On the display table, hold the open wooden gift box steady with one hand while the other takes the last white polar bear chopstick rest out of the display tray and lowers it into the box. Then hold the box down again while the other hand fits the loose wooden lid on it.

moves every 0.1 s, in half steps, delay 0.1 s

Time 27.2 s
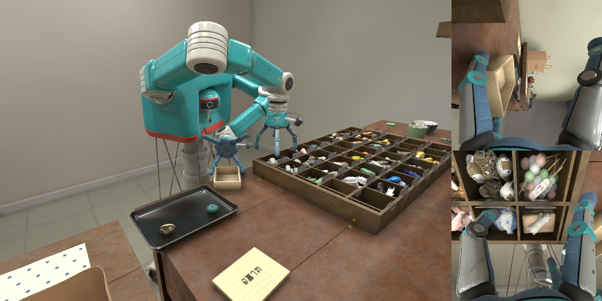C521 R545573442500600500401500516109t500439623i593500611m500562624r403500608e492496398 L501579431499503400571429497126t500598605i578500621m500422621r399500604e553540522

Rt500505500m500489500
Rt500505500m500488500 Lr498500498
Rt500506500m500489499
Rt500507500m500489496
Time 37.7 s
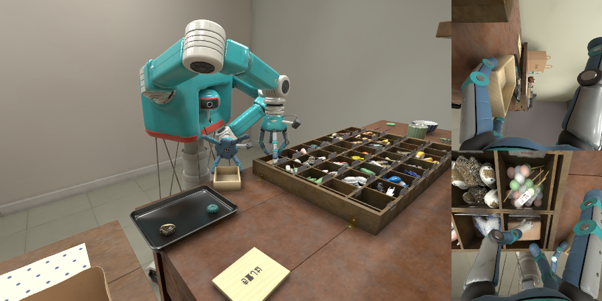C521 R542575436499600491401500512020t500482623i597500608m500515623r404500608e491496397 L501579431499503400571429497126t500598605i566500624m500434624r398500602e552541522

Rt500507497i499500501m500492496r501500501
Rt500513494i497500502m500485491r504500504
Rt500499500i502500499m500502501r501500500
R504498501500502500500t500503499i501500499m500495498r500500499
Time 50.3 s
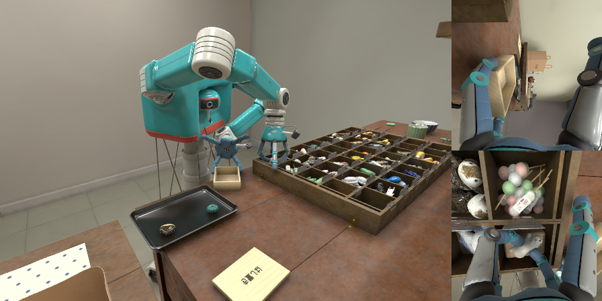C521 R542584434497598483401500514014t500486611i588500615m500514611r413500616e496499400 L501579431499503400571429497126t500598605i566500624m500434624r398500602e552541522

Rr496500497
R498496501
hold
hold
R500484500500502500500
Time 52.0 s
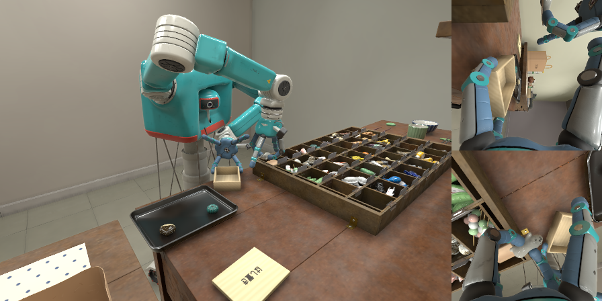C521 R530573416490600499421492560014t500486611i586500616m500514611r413500616e474494388 L501579431499503400571429497126t500598605i566500624m500434624r398500602e552541522

R433508491501536498500
R436510501499536496500
R439512511498534494500e447496489
R442514522496534495500e457494493
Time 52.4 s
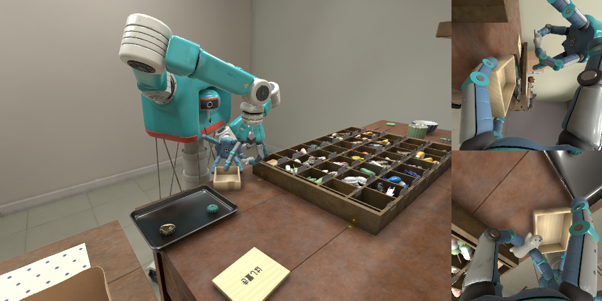C521 R517575413493600503439494579014t500486611i586500616m500514611r413500616e460494383 L501579431499503400571429497126t500598605i566500624m500434624r398500602e552541522

R446514529496534493500e464496495
R452512528496530493500
R463508523496524495500
R479504514
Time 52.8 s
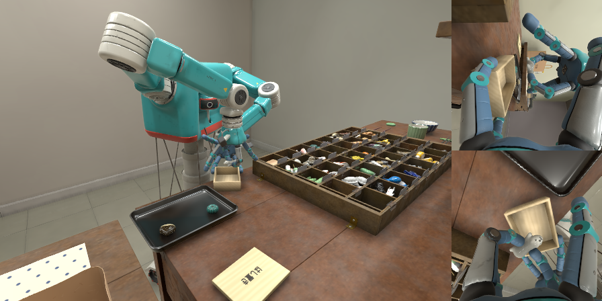C521 R505579419499600501460499592014t500486611i586500616m500514611r413500616e452494382 L501579431499503400571429497126t500598605i566500624m500434624r398500602e552541522

R493500506500504500500
hold
hold
hold
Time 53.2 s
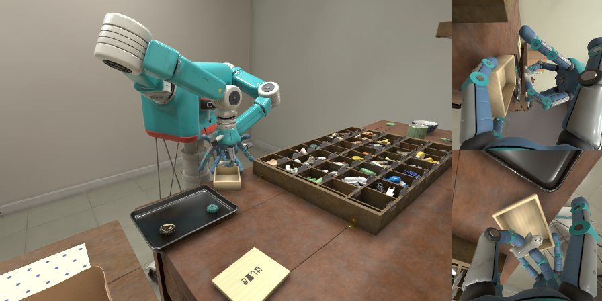C521 R503580420500600500465500594014t500486611i586500616m500514611r413500616e451494382 L501579431499503400571429497126t500598605i566500624m500434624r398500602e552541522

R496516499500494500500
R494534500500488500500
R494542500500490500500
R496540501499494498500
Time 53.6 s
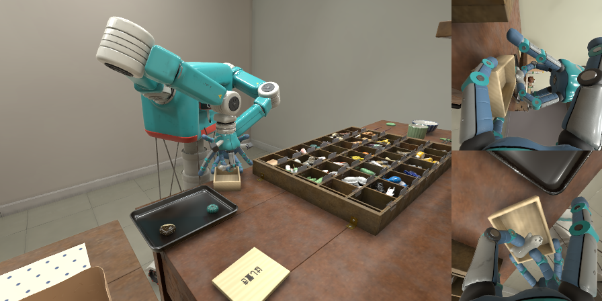C521 R502585420500600500460499592014t500486611i586500616m500514611r413500616e452496381 L501579431499503400571429497126t500598605i566500624m500434624r398500602e552541522

R498538501
R498534501
R498526501
R498516501
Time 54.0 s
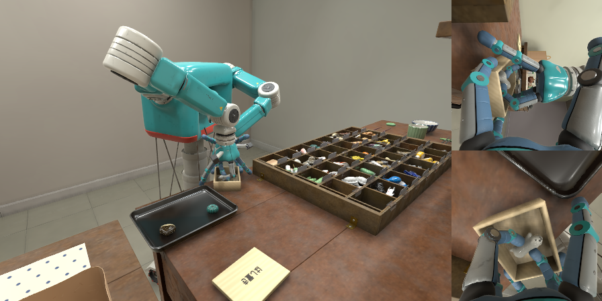C521 R502593420500600500459500591014t500486611i586500616m500514611r413500616e455500381 L501579431499503400571429497126t500598605i566500624m500434624r398500602e552541522

R498506501
hold
hold
Rt500501499m500499499r498500499
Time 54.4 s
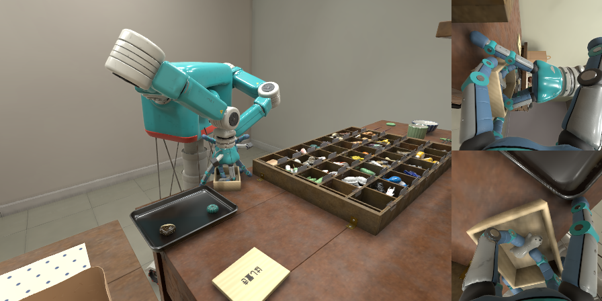C521 R502595420500600500459500591014t500486611i586500616m500514611r413500616e456501380 L501579431499503400571429497126t500598605i566500624m500434624r398500602e552541522

R500500500t500500501m500499500r499500500
Rt500498500m500502500
Rt500497500m500503500
Rt500497500
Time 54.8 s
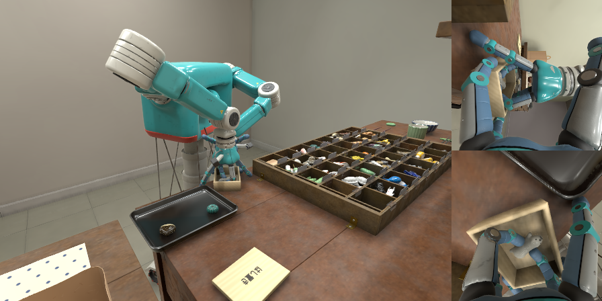C521 R502595420500600500459500591016t500486611i586500616m500515611r412500616e456502380 L501579431499503400571429497126t500598605i566500624m500434624r398500602e552541522

hold
Rm500502500
Rt500499500
hold
R498498501m500502501
R498494501500502500500t500499500
R498486501500506500500m500503501
R500474500500510500500t500499500m500501500
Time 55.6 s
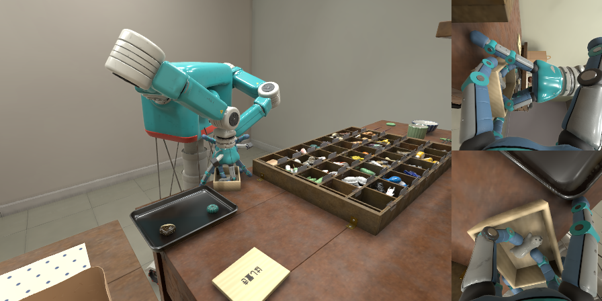C521 R502594420500600500460500591021t500483611i586500616m500517611r413500616e456501380 L501579431499503400571429497126t500598605i566500624m500434624r398500602e552541522

R500464500500514500500i505500497r495500496
R501458502500520500500i508500495m500499500r493500494
R501450502500526500500i508500494r494500495
R500448500500530500500e483474507
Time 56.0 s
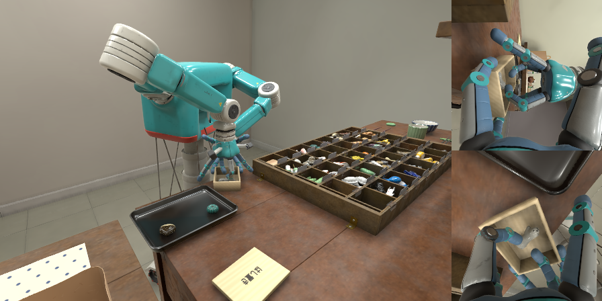C521 R502588420500600500469500595023t500482611i590500614m500519611r412500615e453498381 L501579431499503400571429497126t500598605i566500624m500434624r398500602e552541522

R500452500500532500500i503500497r497500497
R501458502500532500500i503500497r496500497
R501464502501528502500
R500474500501520502500
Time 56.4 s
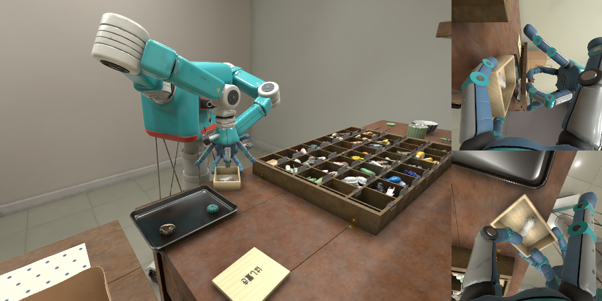C521 R502578420500600500492500600022t500482611i593500612m500518611r411500615e449494382 L501579431499503400571429497126t500598605i566500624m500434624r398500602e552541522

R500486500500510500500r497500497
Rr497500497
Rr497500497
Rr495500496
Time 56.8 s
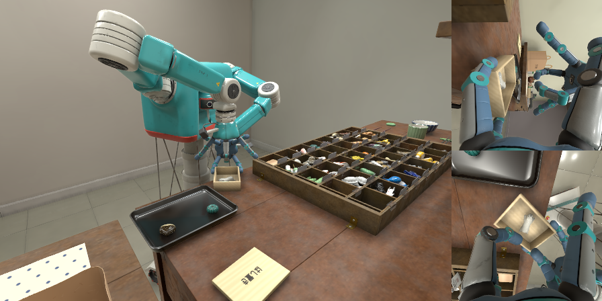C521 R502575420500600500501500600022t500482611i593500612m500518611r409500613e448493382 L501579431499503400571429497126t500598605i566500624m500434624r398500602e552541522

hold
Ri502500498r497500497
Rt500494506i499500501m500506506r502500502
Rt500479513i492500505m500523513r510500507
Rt500459514i485500509m500540514r516500510
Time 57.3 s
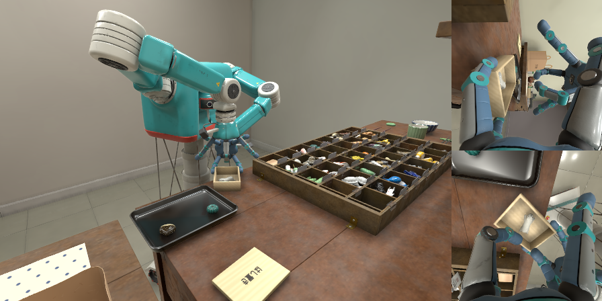C521 R503575420500600500501500600024t500481612i592500613m500519612r407500611e448493382 L501579431499503400571429497126t500598605i566500624m500434624r398500602e552541522

Rt500455507i483500509m500547507r518500510
Rt500467501m500535500
Rt500481497m500521496
hold
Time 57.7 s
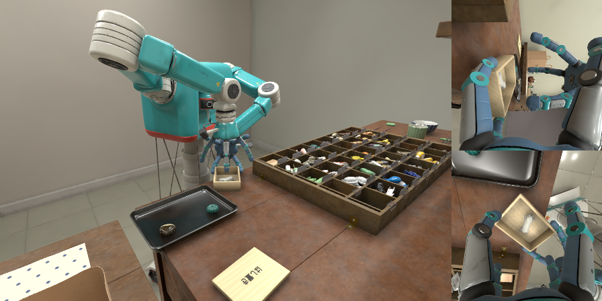C521 R502575420500600501501499600114t500436625i576500622m500564626r424500622e448493382 L501579431499503400571429497126t500598605i566500624m500434624r398500602e552541522

Rt500496499m500504499
R499498496
R501500481498504501500
R504500462498512501500
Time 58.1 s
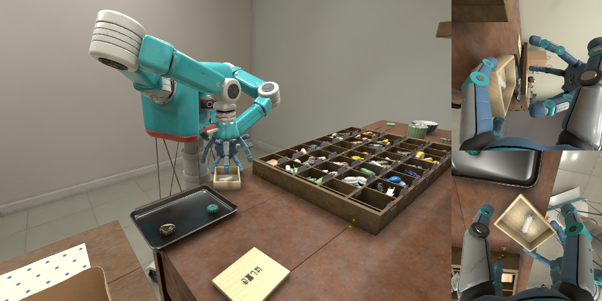C521 R503575420500600500501500600126t500427623i574500623m500573623r427500623e448493382 L501579431499503400571429497126t500598605i566500624m500434624r398500602e552541522

R506502432500518500500
R508504407500524500500
R508504394500528500500
R511504389498528501500
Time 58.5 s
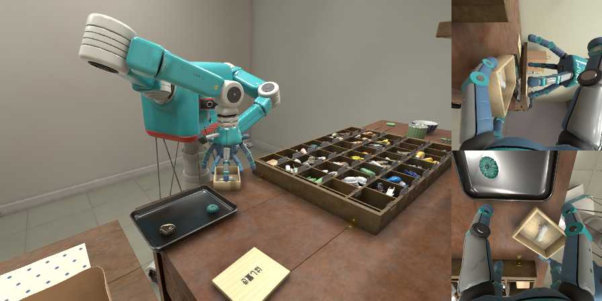C521 R504576406500600500514500599126t500427623i574500623m500573623r427500623e442494381 L501579431499503400571429497126t500598605i566500624m500434624r398500602e552541522

R511504389498528501500e494504500
R511504389498528501500
R511502389498528499500
R511504389499528498500
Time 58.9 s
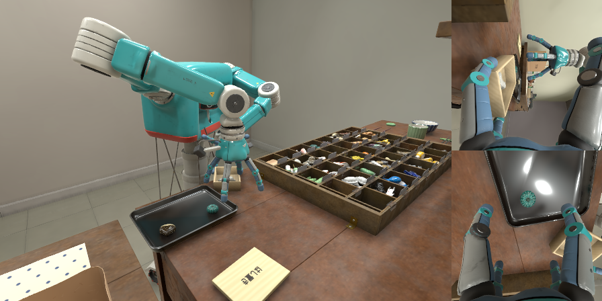C521 R507577383499600500534500594126t500427623i574500623m500573623r427500623e440496381 L501579431499503400571429497126t500598605i566500624m500434624r398500602e552541522

R511504389500530500500
R511504389498530501500
R511504389498528501500e545514498
R509504390498528499500
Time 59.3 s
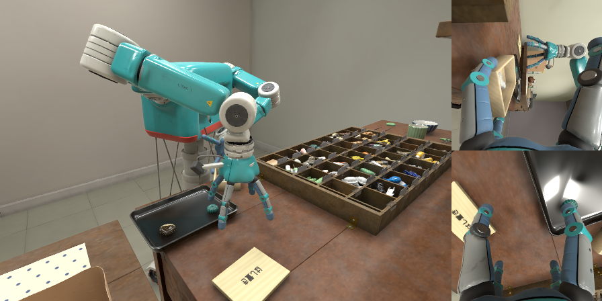C521 R509578359500600501554499584126t500427623i574500623m500573623r427500623e445499380 L501579431499503400571429497126t500598605i566500624m500434624r398500602e552541522

R510502392498528499500
R508504398498526501500
R507502419498520501500
R506498445498514501500
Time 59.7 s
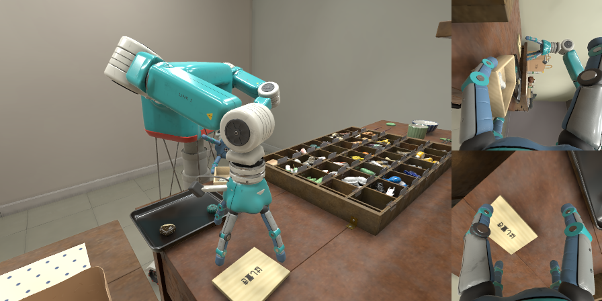C521 R511580336500600501569499572126t500427623i574500623m500573623r427500623e458506380 L501579431499503400571429497126t500598605i566500624m500434624r398500602e552541522

R502496470498508499500
hold
hold
R498496499
